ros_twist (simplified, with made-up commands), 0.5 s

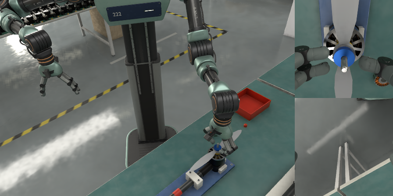R 322 -352 294, 0 0 -100, 0 100 0, 126, tips 0 -75 146, 12 74 147, -12 74 147. L 562 271 125, -1 0 -100, -84 -55 0, 35, tips 0 27 129, 12 -25 130, -12 -25 131. Base. Camera 1121 47 868, -77 -3 -64, 4 99 -10

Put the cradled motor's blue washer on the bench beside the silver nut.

right_twist: {linear: {x: 0.000, y: 0.000, z: 0.000}, angular: {x: 0.00, y: 0.00, z: 0.00}}
right_gripper: {position: 0.126}
right_thumb: {thumb_x: 0.000, thumb_y: 0.000, thumb_z: 0.000}
right_index: {index_x: 0.000, index_y: 0.000, index_z: 0.000}
right_middle: {middle_x: 0.000, middle_y: 0.000, middle_z: 0.000}
left_twist: {linear: {x: -0.001, y: 0.000, z: -0.009}, angular: {x: 0.00, y: 0.00, z: 0.02}}
left_gripper: {position: 0.023}
left_thumb: {thumb_x: 0.000, thumb_y: 0.001, thumb_z: 0.000}
left_index: {index_x: 0.000, index_y: 0.015, index_z: 0.000}
left_middle: {middle_x: 0.000, middle_y: 0.015, middle_z: 0.000}
cmd_vel: {linear: {x: 0.000, y: 0.000}, angular: {z: 0.000}}
